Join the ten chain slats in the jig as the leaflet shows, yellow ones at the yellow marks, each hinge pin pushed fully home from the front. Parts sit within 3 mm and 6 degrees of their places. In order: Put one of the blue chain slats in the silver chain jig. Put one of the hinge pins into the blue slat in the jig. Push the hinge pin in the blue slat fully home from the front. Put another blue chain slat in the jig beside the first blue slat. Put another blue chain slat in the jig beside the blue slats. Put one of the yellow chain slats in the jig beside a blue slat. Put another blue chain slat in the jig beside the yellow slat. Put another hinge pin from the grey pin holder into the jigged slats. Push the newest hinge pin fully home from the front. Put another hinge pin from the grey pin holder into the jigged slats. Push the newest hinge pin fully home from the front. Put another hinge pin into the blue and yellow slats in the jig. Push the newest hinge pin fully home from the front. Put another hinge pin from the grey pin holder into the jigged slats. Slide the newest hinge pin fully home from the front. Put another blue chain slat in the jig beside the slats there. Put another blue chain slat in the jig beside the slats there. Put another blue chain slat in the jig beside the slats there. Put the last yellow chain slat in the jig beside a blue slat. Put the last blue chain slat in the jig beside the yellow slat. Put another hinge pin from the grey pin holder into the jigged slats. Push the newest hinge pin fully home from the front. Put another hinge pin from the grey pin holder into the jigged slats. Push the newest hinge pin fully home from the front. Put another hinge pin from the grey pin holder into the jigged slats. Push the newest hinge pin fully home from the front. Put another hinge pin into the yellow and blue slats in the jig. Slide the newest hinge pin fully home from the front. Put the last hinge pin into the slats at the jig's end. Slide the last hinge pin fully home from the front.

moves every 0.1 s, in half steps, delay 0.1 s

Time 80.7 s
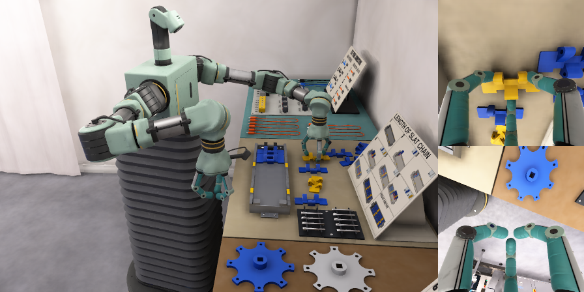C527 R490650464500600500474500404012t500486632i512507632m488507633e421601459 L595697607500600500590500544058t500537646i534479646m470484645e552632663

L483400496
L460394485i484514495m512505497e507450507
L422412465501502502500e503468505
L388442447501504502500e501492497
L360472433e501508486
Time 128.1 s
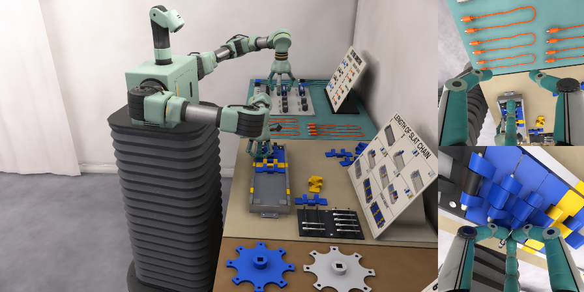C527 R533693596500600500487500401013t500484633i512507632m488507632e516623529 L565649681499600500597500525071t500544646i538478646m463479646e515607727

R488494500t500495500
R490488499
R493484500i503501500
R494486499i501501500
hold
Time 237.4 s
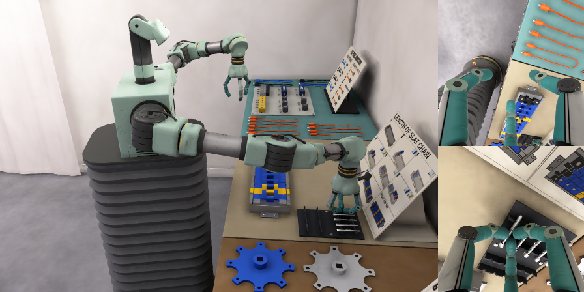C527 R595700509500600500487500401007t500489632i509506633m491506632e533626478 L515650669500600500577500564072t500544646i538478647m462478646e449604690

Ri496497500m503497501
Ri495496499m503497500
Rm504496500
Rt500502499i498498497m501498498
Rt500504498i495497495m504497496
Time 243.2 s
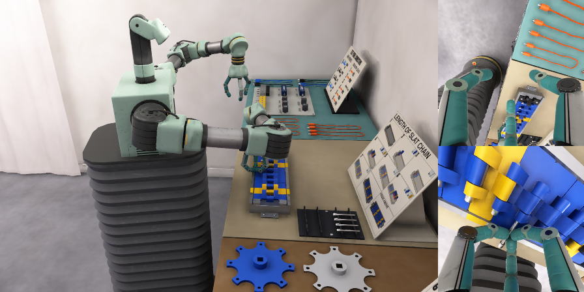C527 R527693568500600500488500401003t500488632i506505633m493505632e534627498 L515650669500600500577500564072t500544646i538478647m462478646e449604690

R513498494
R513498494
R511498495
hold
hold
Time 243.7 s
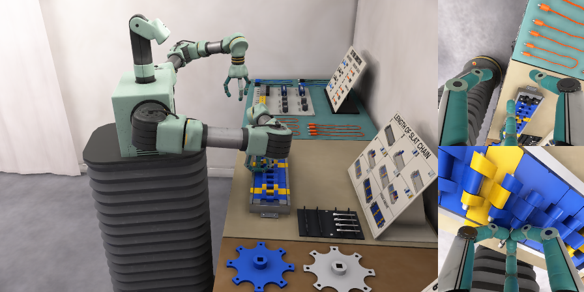C527 R530693568500600500488500401003t500488632i506505633m493505632e534626498 L515650669500600500577500564072t500544646i538478647m462478646e449604690

hold
hold
R496500498t500501499i498498498m501498498
R494500499t500497500i504501499m496501499
R492500498t500493501i510505500m491504500
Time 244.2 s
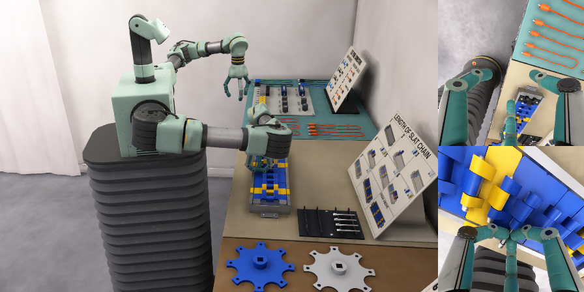C527 R530693568500600500488500401003t500488632i506505633m493505632e534626498 L515650669500600500577500564072t500544646i538478647m462478646e449604690

R490500499t500492502i512506501m489506501
R488496500t500494500i512506501e499508506
R488494500t500497500i509504501
R490488499i508503501
R493484497
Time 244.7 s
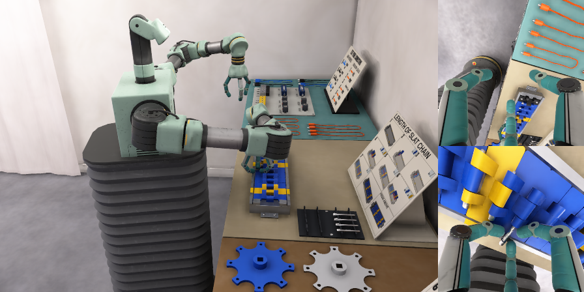C527 R529693568500600500488500401026t500479633i518511632m482511633e534627498 L515650669500600500577500564072t500544646i538478647m462478646e449604690

Ri501500501
R496490498i497499500
hold
hold
hold
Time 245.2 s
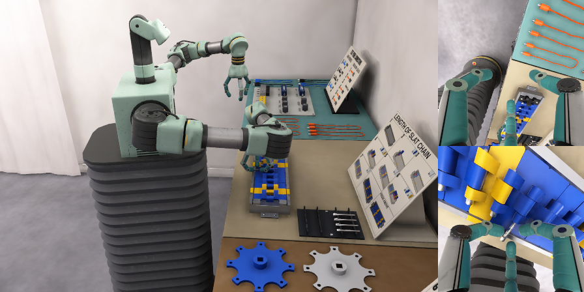C527 R528692568500600500488500401027t500479633i519511633m482511633e534626498 L515650669500600500577500564072t500544646i538478647m462478646e449604690

hold
R497488499501504494500t500491500i507504500m493504500
R498480504503510486500t500487503i514508507m485508507
R495474508505514478500t500484509i516509511m484509510
R495474510508518474500t500488510
R493476511508520471500
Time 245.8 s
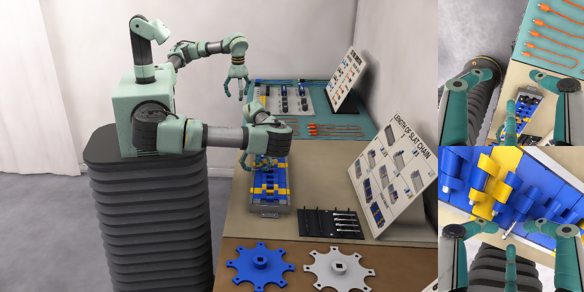C527 R528689569509600502482504402062t500462641i534520642m466519642e534624499 L515650669500600500577500564072t500544646i538478647m462478646e449604690

R494478513511522468500t500496503
R494480513510520470500t500497501
R495484510509518473500t500500499
R497490507507512481500t500500499e500480519
R498494504504508488500e501478513
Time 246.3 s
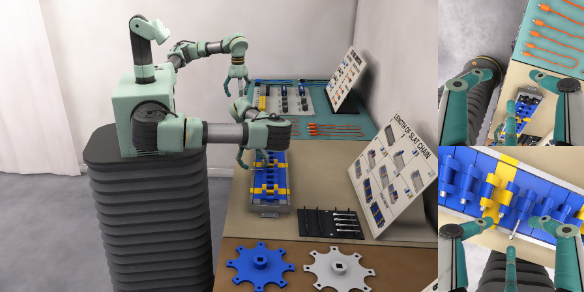C527 R528686572527596505471513405066t500459644i536521643m465520643e534621503 L515650669500600500577500564072t500544646i538478647m462478646e449604690

R497500499
R499504498
R498510497
R501514497
R505512497
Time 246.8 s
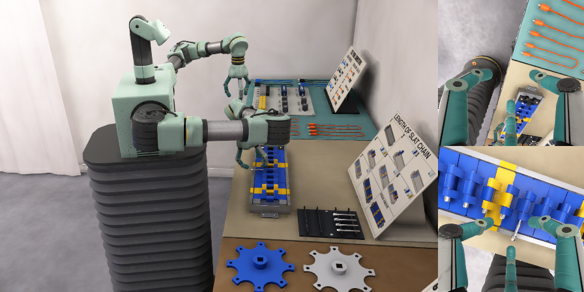C527 R528686572531595505469515406066t500459643i536521643m465520643e534620504 L515650669500600500577500564072t500544646i538478647m462478646e449604690

R514506496
R520500495
R525498494
R525498494
R525498494
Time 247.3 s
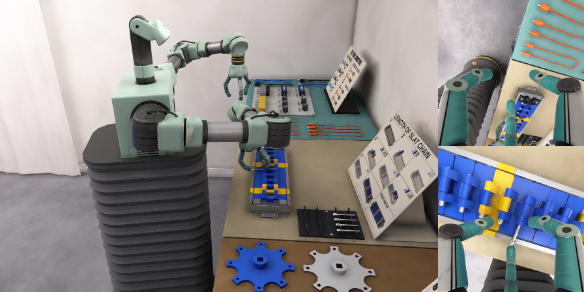C527 R532688572531595505469515406066t500459643i536521643m465520643e534621502 L515650669500600500577500564072t500544646i538478647m462478646e449604690

R525498494
R525498494
R525498494
R525498494
R525498494
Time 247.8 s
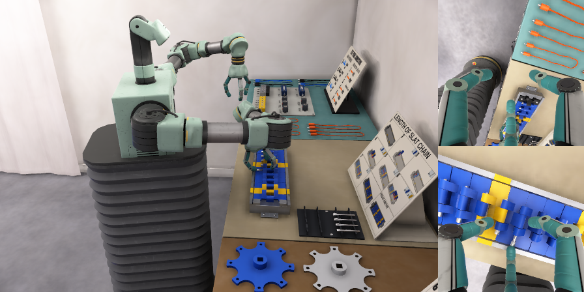C527 R537688571531595505469515406066t500459643i536521643m465520643e535620500 L515650669500600500577500564072t500544646i538478647m462478646e449604690

R523498495
R516498495
hold
hold
hold
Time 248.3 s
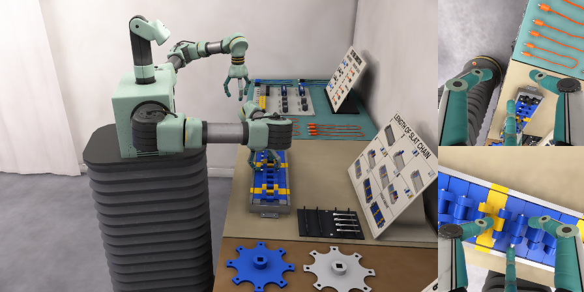C527 R540688570530595505469515406068t500459643i536521643m462521643e535620499 L515650669500600500577500564072t500544646i538478647m462478646e449604690

Rm503499500
Rm504499501
R494490499t500505495i493496490m503499500
R481474500t500511490i490494489
R479460501497500514500t500512491i490494491
R485454498491500543500t500508494i491495497m502500500
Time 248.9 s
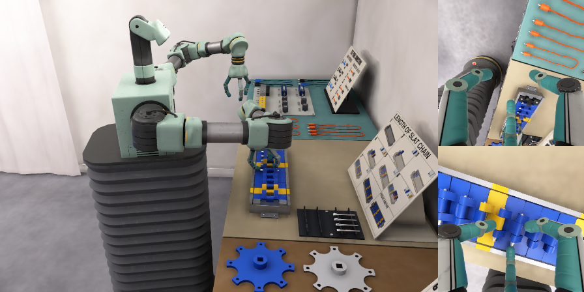C527 R539685571530595505469515406053t500469635i527515634m464520643e535618499 L515650669500600500577500564072t500544646i538478647m462478646e449604690

R511460477488498557500i491495499
R548472440490494553500t500502499i489494499
R583484402495490534500t500502500i491494500
R606492371499488517500t500503500i495497500
R618496355500488507500t500504500i497498500e495490393
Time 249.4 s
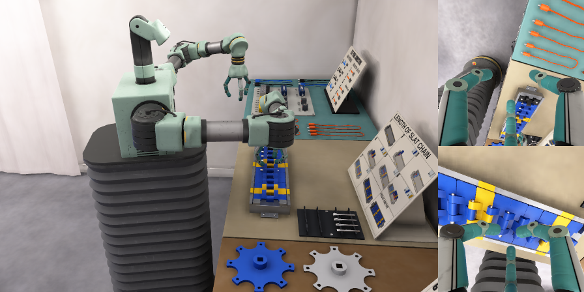C527 R548681559501600500471500404040t500474633i514508633m464521643e535615489 L515650670500600500577500564072t500544646i538478647m462478646e449604690

R622498350501488502500t500504500e491492398
R623498349500488500500t500507500e489492413
R624498351499486498500t500510500e486490424
R623498349499486498500t500500499i497499498m504498499
R623498349499486498500t500499500i499500500m503498496
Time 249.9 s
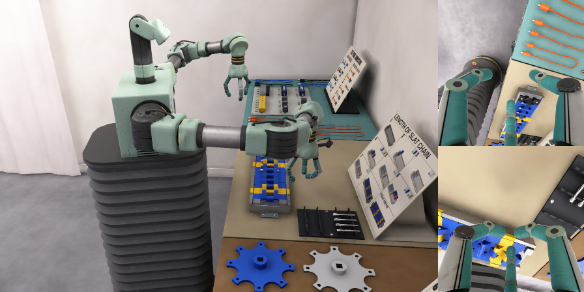C527 R572681530500600500479500402032t500483633i512507632m465520643e533613471 L515650669500600500577500564072t500544646i538478647m462478646e449604690

R622504350499488498500t500501500m510494489
R616512356499488498500t500502501m509495491
R594534381500490500500t500503500m508495494
R561564420t500503500m507496498
R529578459m511493499
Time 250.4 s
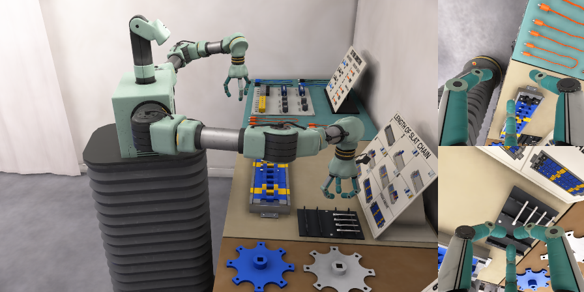C527 R593685504499600500486500401022t500484633i512507633m477513633e532615469 L515650669500600500577500564072t500544646i538478647m462478646e449604690

R509574485m511494500
R501552494t500501498i498498498m502499498
R497528499t500501500i501500500m502499500
R496510498501500497500t500500499i499499499m502499499
Rt500502499i497498498m506497498
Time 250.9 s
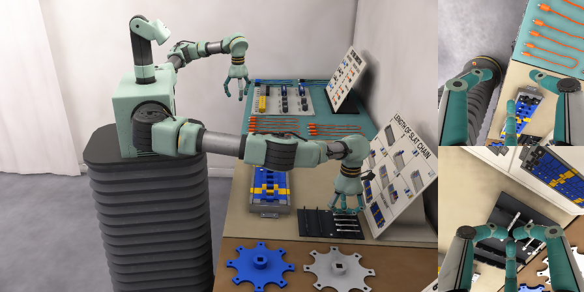C527 R595696502500600500487500401014t500486632i511506632m485509632e532621471 L515650669500600500577500564072t500544646i538478647m462478646e449604690

Rt500500501i501501500m502499500
Rt500501500i499500500m501499500
Rt500499501i502502502m500500501
Rm500500501
R496498500
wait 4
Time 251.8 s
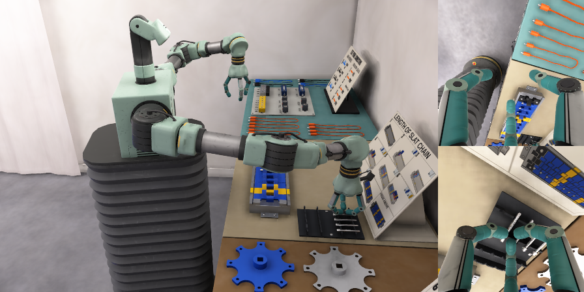C527 R594696502500600500487500401012t500486632i512507633m488507633e532622471 L515650669500600500577500564072t500544646i538478647m462478646e449604690

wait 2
R496500498
R496504498
R496508498
R496510498
R496512498
R496512498
R497512499
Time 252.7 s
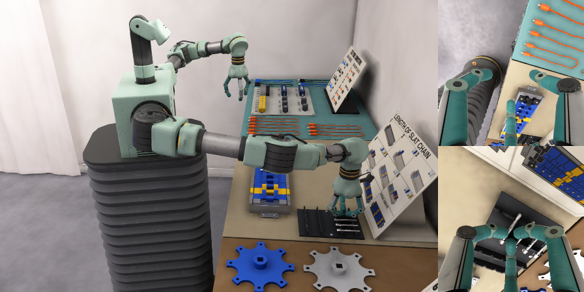C527 R594698502500600500487500401012t500486632i512507633m488507633e532623471 L515650669500600500577500564072t500544646i538478647m462478646e449604690

R497512499
R497510499
R496506498
hold
hold
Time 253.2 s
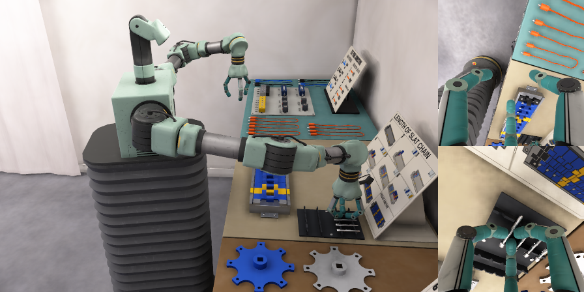C527 R594700502500600500487500401011t500486632i512507633m489507631e532624472 L515650669500600500577500564072t500544646i538478647m462478646e449604690

Rt500504500i497498500m502498501
Rt500505500i496497500m503498501
Rt500505500i496497500
Rt500499500i495497500m503498501
Ri495496499m503497500
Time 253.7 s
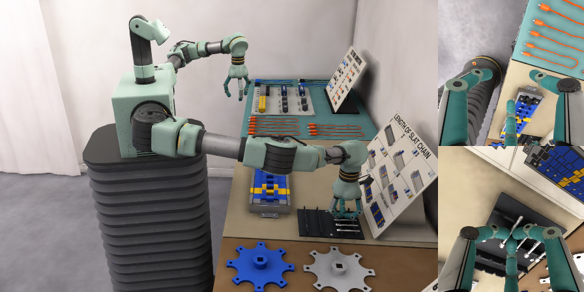C527 R594700502500600500487500401006t500489633i508506634m491507632e532624472 L515650669500600500577500564072t500544646i538478647m462478646e449604690

Ri495496499m503496500
Rm503496500
Rm504497500
Rt500502499i497497497m502498498
Rt500504498i494496495m504497496
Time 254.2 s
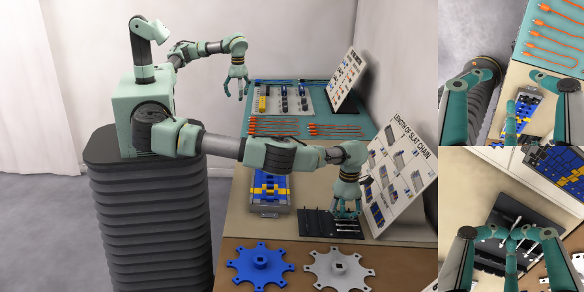C527 R594700502500600500487500401003t500487633i506504634m494504633e532624472 L515650669500600500577500564072t500544646i538478647m462478646e449604690

R496500500
R496486500t500504498
R496464500
R494430501
R485402507
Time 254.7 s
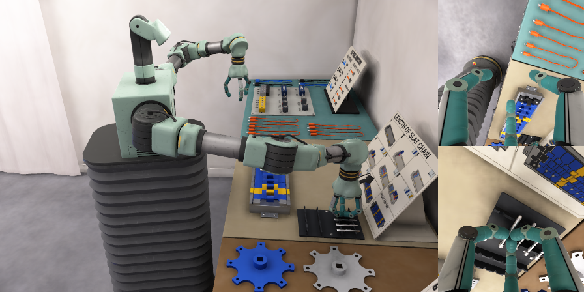C527 R594696502500600500487500401002t500488632i506504634m493505633e532622471 L515650669500600500577500564072t500544646i538478647m462478646e449604690

R452406532
R413428561
R379460586e493480469
R362480601e497494483
R355492608e501508502 Le504498500
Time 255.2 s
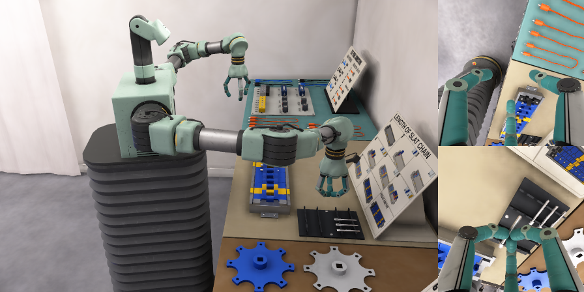C527 R579683514501600500487500401002t500488632i506504633m493505633e531613463 L515650669500600500577500564072t500544646i538478647m462478646e449605690

R352496610
R352496610
R352498610501498502500
R352500610
R352498610
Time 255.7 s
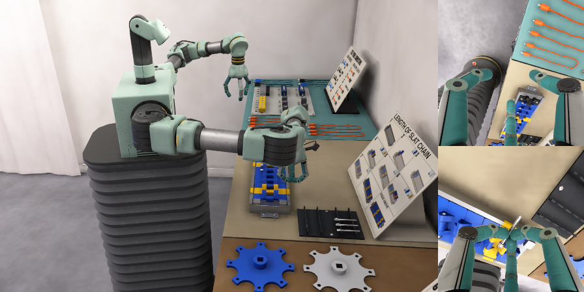C527 R551683537501600500488500401002t500488633i506504633m493505633e532615469 L515650669500600500577500564072t500544646i538478647m462478646e449604690

R352498610
R357502607
R380522588
R410544564
R447554535
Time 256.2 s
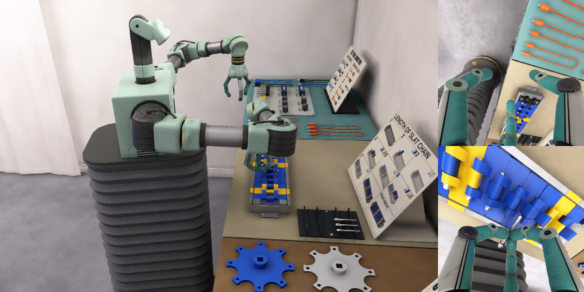C527 R525686557500600500488500401002t500488633i506504633m493505633e535620488 L515650670500600500577500564072t500544646i538478647m462478646e449604690

R473550517
R490532504
hold
hold
hold
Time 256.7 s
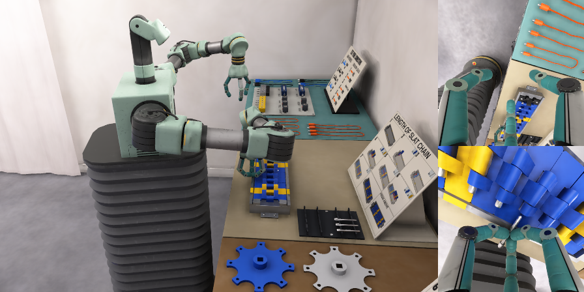C527 R522693559500600500488500401002t500488633i506504633m493505633e534625491 L515650669500600500577500564072t500544646i538478647m462478646e449604690

hold
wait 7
R500496496
R503496493500498500500
R505494492
R506496494
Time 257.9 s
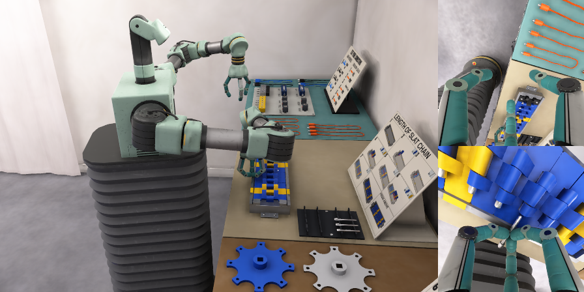C527 R523693559500600500489500401002t500488633i506504633m493505633e534625490 L515650669500600500577500564072t500544646i538478647m462478646e449604690

R505496497e499506498
R505498497
R503498498
R505498497
R505498497
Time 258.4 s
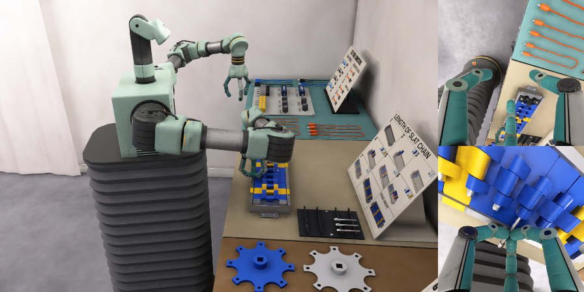C527 R524693559500600500489500401002t500488633i506504633m493505633e534625490 L515650669500600500577500564072t500544646i538478647m462478646e449604690

R510498496
R511498495
R511498495
R511498495
R512500497
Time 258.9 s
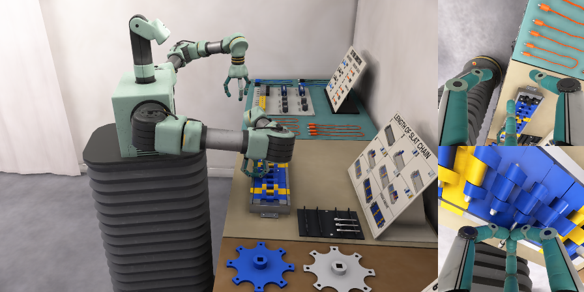C527 R526693558500600500489500401002t500488633i506504633m493505633e534625489 L515650669500600500577500564072t500544646i538478647m462478646e449604690

R514500496
R514500496
R510498496
R505498497
hold
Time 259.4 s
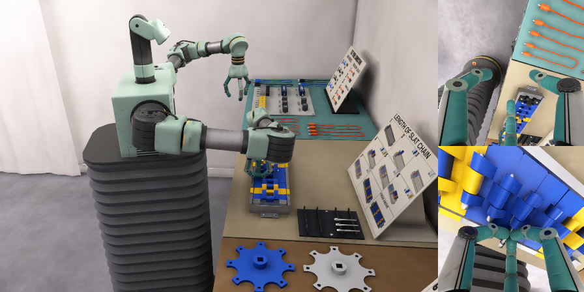C527 R529693558500600500489500401002t500488633i505504633m493505633e534625489 L515650669500600500577500564072t500544646i538478647m462478646e449604690

Ri495496496
Rt500503499i496497497m503497498
hold
hold
R496498498t500500499i500499498m499500498
R494500499t500495500i507503499m493503499
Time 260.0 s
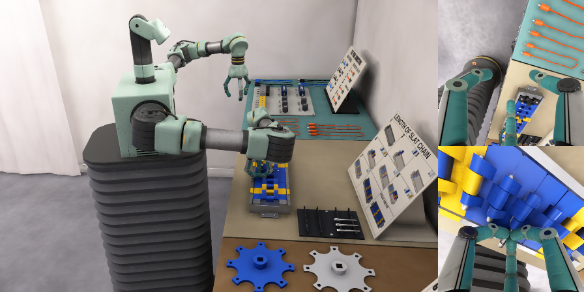C527 R529693558500600500489500401002t500488633i506504634m493505633e534625488 L515650669500600500577500564072t500544646i538478647m462478646e449604690

R492500498t500491501i512506499m489505500
R490500499t500492500i512506500m490505501
R488496500i510505501
R490494499i508504501
R492488498
